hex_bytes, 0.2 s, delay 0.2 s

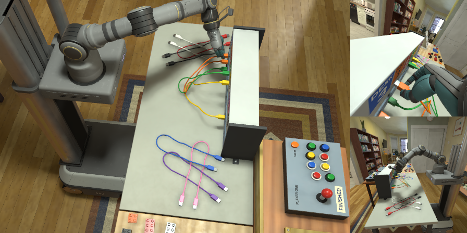R 198 1085 945, 41 91 -5, -12 0 -99, 3, tips 12 28 104, 13 49 105, 6 37 55. Base. Camera 1262, 0 86 52, 100 0 0

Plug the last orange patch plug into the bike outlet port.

8357EA8067C27FE87CFFF8008008008017F17F2800800800800800800
